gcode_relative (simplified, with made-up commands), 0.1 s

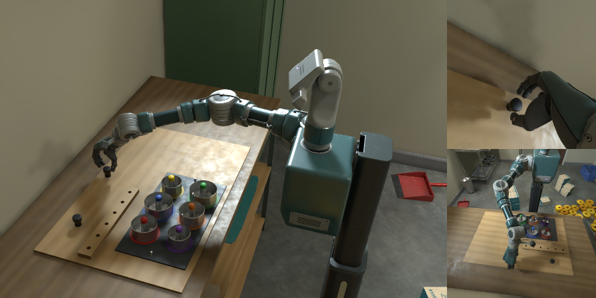R 772 -159 54, 0 0 -100, 97 -24 0, 40, tips 15 19 124, 24 74 125, 6 73 125, -10 40 66, -21 39 60. Base. Camera 20 1081 1135, 21 -79 -58, -96 -28 4

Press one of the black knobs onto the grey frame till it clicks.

G91 G1 X0.2 Y0.0 Z-3.9 A0.0 B0.0 C0.0 S32.9
M100 (thumb) 0.1 2.3 0.1
M100 (index) 0.0 -2.9 0.0
M100 (middle) 0.0 -2.7 0.0
